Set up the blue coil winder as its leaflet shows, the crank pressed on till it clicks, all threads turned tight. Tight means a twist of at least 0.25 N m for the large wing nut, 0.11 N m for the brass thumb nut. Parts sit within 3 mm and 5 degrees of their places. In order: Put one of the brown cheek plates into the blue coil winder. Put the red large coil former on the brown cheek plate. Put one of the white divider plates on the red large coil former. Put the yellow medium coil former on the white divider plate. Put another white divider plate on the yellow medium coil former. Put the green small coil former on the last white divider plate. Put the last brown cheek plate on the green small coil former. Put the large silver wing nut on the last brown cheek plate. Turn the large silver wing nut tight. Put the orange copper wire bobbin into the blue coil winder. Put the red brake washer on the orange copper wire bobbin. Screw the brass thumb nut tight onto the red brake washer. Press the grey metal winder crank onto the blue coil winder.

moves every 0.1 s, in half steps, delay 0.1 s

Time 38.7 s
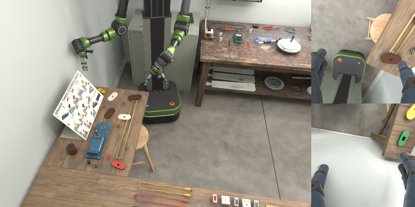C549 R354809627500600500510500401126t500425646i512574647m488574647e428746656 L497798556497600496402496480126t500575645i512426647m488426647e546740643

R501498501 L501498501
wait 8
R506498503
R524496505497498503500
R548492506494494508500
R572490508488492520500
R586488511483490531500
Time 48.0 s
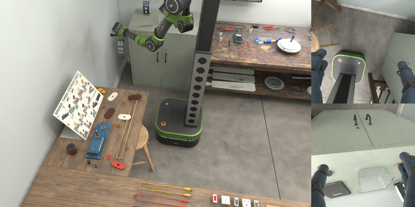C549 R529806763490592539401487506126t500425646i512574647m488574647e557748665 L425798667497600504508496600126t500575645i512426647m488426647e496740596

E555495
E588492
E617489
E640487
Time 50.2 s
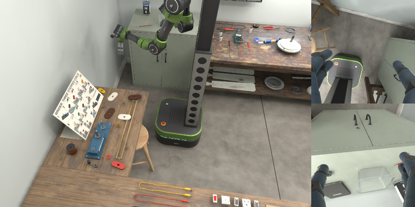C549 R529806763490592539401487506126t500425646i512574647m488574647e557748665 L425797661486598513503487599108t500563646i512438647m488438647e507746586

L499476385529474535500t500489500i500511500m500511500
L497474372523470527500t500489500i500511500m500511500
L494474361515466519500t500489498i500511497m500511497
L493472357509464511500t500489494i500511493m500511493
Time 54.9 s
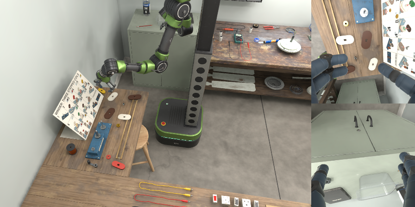C549 R529817762490591539401487506126t500425646i512574647m488574647e557758665 L415780519497600501408496538050t500534631i512467632m488467632e502754554

R502564501e500558500 L504562501e502558501
R502560501e500558500 L502558501e500558500
R502558501e500558500 L502556501e498558499
R502554501e500558500 L502554501e498558499
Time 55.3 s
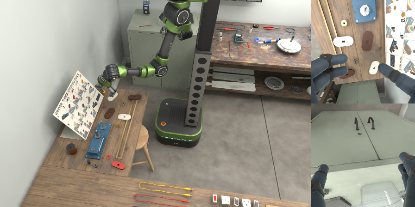C549 R529827762490591539401487506126t500425646i512574647m488574647e557767665 L415790519497600501408496538050t500534631i512467632m488467632e502763555

R502556501e500558500 L502554501e498558499
R502554501e500558500 L502554501e498558499
R502558501e500558500 L502556501e498558499
R502556501e500558500 L502554501e498558499
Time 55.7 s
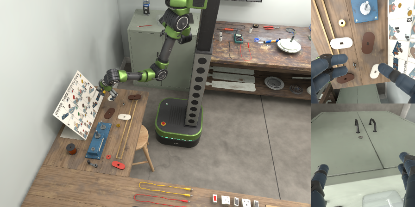C549 R529837762490591539401487506126t500425646i512574647m488574647e557776665 L415800519497600501408496538050t500534631i512467632m488467632e502772555

R502558501e500558500 L502556501e498558499
R502556501e500558500 L502556501e498558499
R502558501e500558500 L502558501e500558500
R502560501e500558500 L502558501e500558500
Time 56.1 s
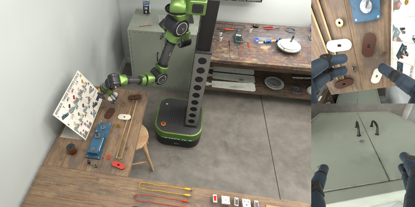C549 R529845762490591539401487506126t500425646i512574647m488574647e557786665 L415808519497600501408496538050t500534631i512467632m488467632e502781554

R502558501e500558500 L502556501e498558499
R502558501e500558500 L502556501e498558499
R502556501e500558500 L502554501e498558499
R502558501e500558500 L502556501e500558500
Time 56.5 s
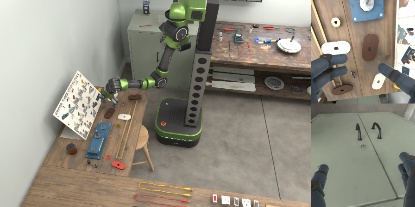C549 R529854762490591539401487506126t500425646i512574647m488574647e557795665 L415817519497600501408496538050t500534631i512467632m488467632e502791554

R502556501e500558500 L502554501e498558499
R502560501e500558500 L502558501e500558500
R502558501e500558500 L502556501e500558500
R502558501e500558500 L502556501e500558500
